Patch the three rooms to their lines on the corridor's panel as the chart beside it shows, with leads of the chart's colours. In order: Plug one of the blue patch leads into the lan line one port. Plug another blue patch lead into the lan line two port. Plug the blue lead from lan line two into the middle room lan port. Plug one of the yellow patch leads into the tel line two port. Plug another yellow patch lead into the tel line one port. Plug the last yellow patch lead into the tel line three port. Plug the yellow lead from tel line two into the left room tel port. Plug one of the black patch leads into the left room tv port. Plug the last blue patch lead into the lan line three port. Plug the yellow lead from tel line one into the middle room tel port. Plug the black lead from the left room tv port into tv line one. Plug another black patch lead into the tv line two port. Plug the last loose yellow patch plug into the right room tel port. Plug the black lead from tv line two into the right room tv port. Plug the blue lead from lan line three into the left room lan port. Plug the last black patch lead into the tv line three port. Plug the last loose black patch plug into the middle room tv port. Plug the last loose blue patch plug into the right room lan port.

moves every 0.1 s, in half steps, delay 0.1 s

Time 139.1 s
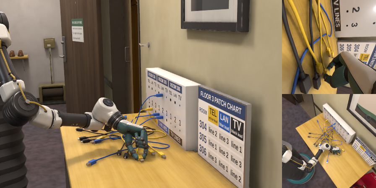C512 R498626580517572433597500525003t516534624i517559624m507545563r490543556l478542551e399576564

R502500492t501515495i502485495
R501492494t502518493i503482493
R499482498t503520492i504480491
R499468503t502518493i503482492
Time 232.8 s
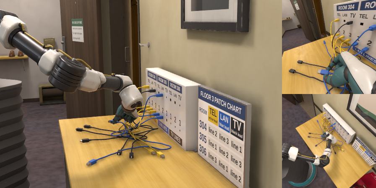C512 R473612651442573535552501585003t515534624i516559625m507545563r490543556l478541551e441546556

R516494511501538502500
R516496511501538502500
R515496509503536501500
R512494509503534501500t501514495i502487495
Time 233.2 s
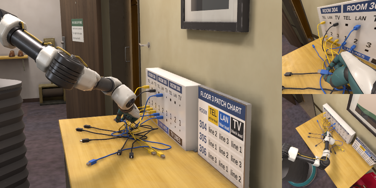C512 R477611653452572550573501568003t515534624i516559625m507545563r490543556l478541551e440544552

R512494509501532502500
R512494509501534502500t502517494i503483494
R512494509502536499500t501513496i502487496m500500499
R512496509502538499500t502515495i503485494
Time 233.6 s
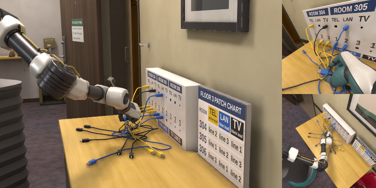C512 R481611655464571560587502550003t515534624i516559625m507545563r490543556l478541551e433551550

R514496508503540501500t502518494i503482493
R516494507503540501500t501513496i502487495
R516494507502538499500i502488496
R516496507502538499500
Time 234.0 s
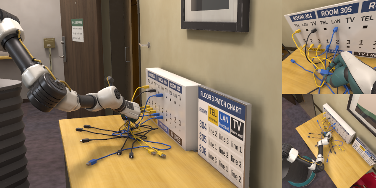C512 R484610657482571569597501524003t515534624i516558625m507545562r490543556l478541551e425561552

R516496507503540501500
R516496507503540501500
R516496507502538499500
R515496505502538499500
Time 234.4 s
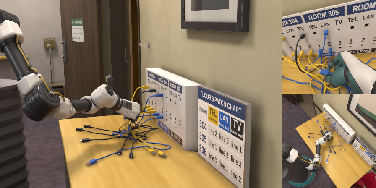C512 R489610658501569572600502497003t515534624i516559625m507545562r490543556l478541551e418570557

R515496505502538499500
R517498504500538500500
R518498506500538500500
R518498506502538499500
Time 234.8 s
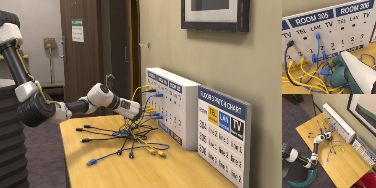C512 R493609658520569570596501471003t515534624i516559625m507545562r490543556l478541551e412578567

R515498505502538499500
R515498502502538499500
R515498502502538499500
R517498501502538499500
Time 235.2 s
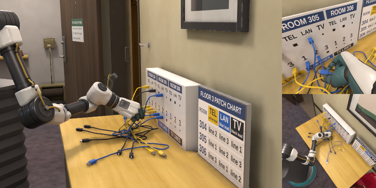C512 R497609659539568563584502446003t515534624i516559625m507545562r490543556l478541551e408583579

R517498501502540499500
R517498501502538499500
R517498501502538499500
R518498498499538498500
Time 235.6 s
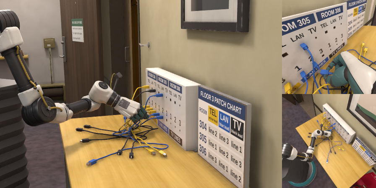C512 R502610658554567551567502425003t515534624i516559625m507545562r490543556l478541551e407585592

R518500496499540498500
R520500495501538497500
R519500493502536499500
R521500489502534499500
